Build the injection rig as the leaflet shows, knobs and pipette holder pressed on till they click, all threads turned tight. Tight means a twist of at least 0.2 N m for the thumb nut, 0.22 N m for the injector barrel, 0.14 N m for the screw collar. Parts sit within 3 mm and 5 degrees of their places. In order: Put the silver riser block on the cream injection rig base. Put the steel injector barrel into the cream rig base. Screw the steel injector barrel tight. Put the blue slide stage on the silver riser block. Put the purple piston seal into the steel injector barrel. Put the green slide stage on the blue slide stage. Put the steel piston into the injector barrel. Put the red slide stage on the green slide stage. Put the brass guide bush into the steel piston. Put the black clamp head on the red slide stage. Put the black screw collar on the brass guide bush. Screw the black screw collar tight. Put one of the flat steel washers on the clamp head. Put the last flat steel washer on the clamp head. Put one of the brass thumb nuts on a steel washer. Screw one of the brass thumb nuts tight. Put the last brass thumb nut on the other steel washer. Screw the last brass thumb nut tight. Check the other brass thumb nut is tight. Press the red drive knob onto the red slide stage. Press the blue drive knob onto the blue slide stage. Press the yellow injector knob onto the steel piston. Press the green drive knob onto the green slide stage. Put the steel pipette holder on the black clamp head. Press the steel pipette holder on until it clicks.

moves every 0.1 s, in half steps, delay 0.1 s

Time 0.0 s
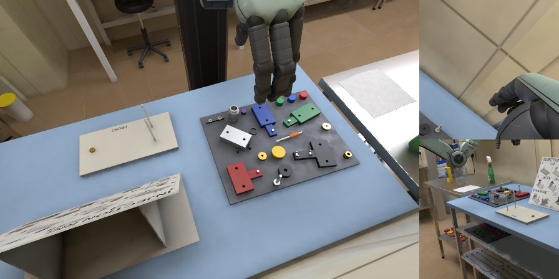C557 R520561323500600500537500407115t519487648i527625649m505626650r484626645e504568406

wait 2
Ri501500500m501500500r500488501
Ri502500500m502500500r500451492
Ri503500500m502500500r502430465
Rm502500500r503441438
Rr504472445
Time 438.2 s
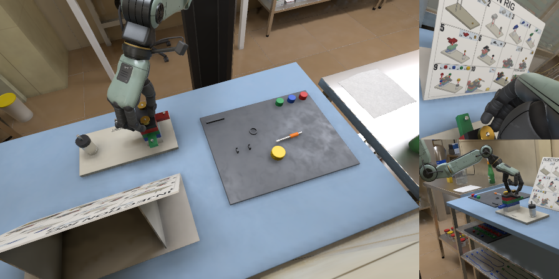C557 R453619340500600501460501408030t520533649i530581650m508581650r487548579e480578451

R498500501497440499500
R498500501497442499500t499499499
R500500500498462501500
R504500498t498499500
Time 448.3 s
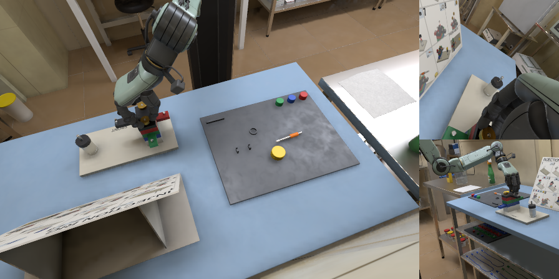C557 R453619339500600500401500485016t512539648i531572649m506576650r486551568e484573433

Rt501500500i500501500m500502500
Rt502497500i499505500m500505500r500500501
Rt505492500i499509500m501506499r500498505
Rt507492500i499510500m502503499r501499506
Rt505496501i500505501m502500500r501499506
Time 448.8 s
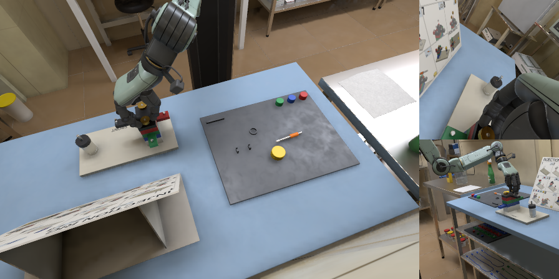C557 R453619339500600500401500485027t515534648i531579649m506581650r486550571e484573433

R502500499500498500500i500500501r500499506
Rt501501501r500499505
R500502500500496500500i500498500r500499504
R500500500500496500500
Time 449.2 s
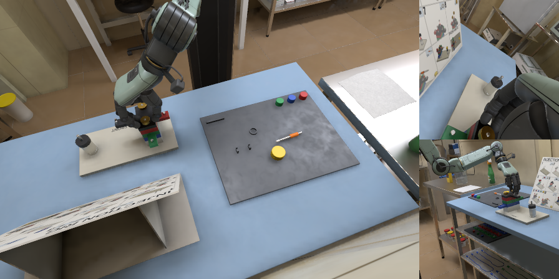C557 R453619339500600500401500484030t519531649i531581650m508581650r486549578e484573434

R500500500500496500500
R500500500500494500500
R500500500500478500500
R501500502500452500500
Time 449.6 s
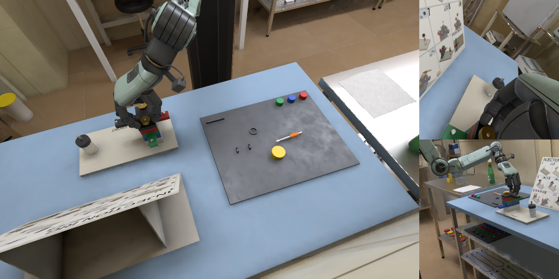C557 R453619339500600500403500478030t519532649i531580650m508581650r487548579e484574436

R500500504500436500500
R498500505499430498500
R499500503497446499500
R500500500498476501500
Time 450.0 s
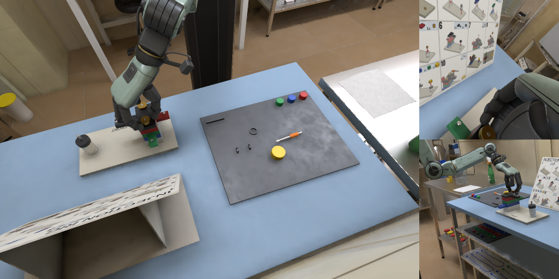C557 R453619340500600501423501436030t519532649i531580650m508581650r487548579e482577447

hold
hold
R500500500
R498488501t500499500i500502500m500502500
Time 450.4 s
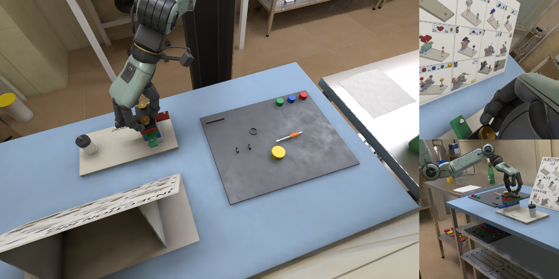C557 R453619339500600500427500432030t519532649i531580650m508581650r487548579e482577448

R498472501
R499456503499492498500
R499446507500478500500
R494448518500470500500
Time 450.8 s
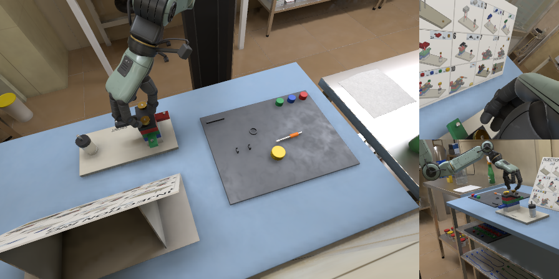C557 R453611340500600500431500428033t519531649i531582650m508583650r487548579e481577448

R490458532500470500500
R486478545502470499500
R483500548502468499500
R486520540500472500500
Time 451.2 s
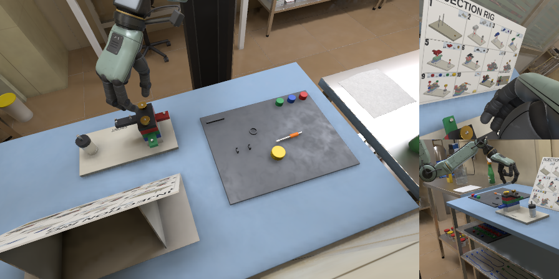C557 R450604348500600500450500414033t519531649i531582650m508583650r487548579e480579455

R492532527500476500500
R496528512500484500500
R500514504
hold
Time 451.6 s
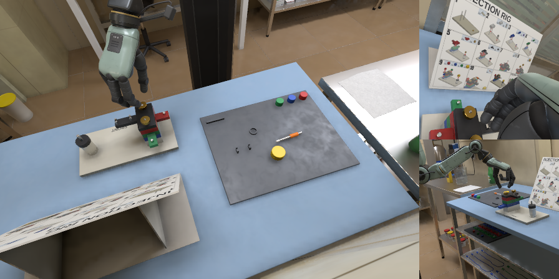C557 R449610353500600500464500407033t519531649i531582650m508583650r487548579e481579461

hold
R500518500
R500538500
R500540500
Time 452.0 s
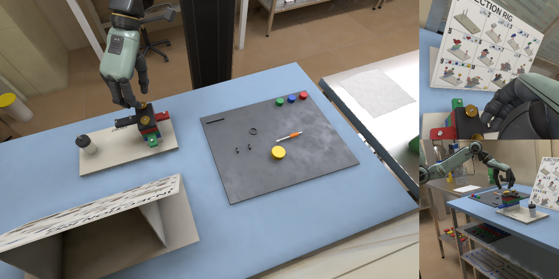C557 R449613353500600500464500407033t519531649i531582650m508583650r487548579e481579462

R500532500
R500518500
R500506500
hold
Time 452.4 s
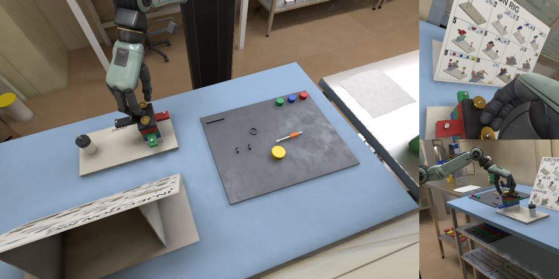C557 R449618353500600500464500407033t519531649i531582650m508583650r487548579e482580463

hold
hold
hold
R500498500
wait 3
Rt500504500i500497500m500496500
Rt500506500i500495500m500495500
Ri500495500m500495500
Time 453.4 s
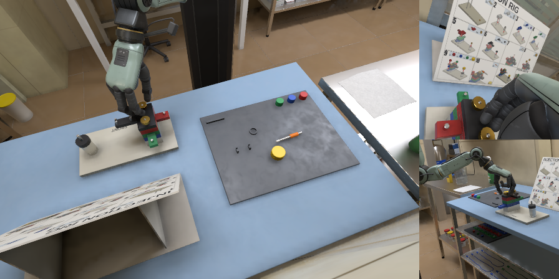C557 R449618353500600500464500407027t519534649i531580650m508580650r487548579e482580463

Rt500505500i500495500m500495500
Rt500504500i500495500m500495500
Rt500502500i500495500m500498500
Rt500499500i500495500m500500499
